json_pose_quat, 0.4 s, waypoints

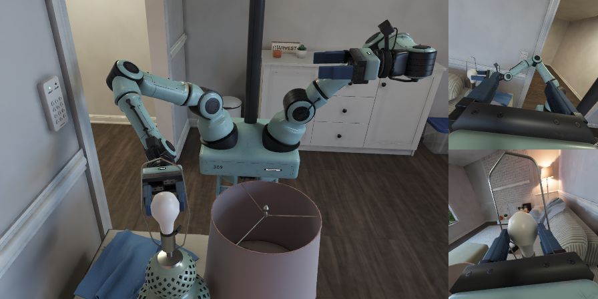R 574 -187 1049, 96 27 1, 27 -96 -1, 59. L 301 154 1287, -4 -100 -7, -100 4 6, 94. Camera 1123 -28 1511, -86 -5 -50, -7 100 1
{"right": {"position": [0.574, -0.187, 1.049], "rotation": [0.099, -0.698, -0.094, -0.703], "gripper": 0.059}, "left": {"position": [0.301, 0.154, 1.287], "rotation": [0.507, 0.522, -0.512, 0.456], "gripper": 0.094}}

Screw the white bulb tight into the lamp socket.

{"right": {"position": [0.574, -0.180, 1.049], "rotation": [-0.142, -0.692, 0.144, -0.693], "gripper": 0.057}, "left": {"position": [0.301, 0.155, 1.287]}}
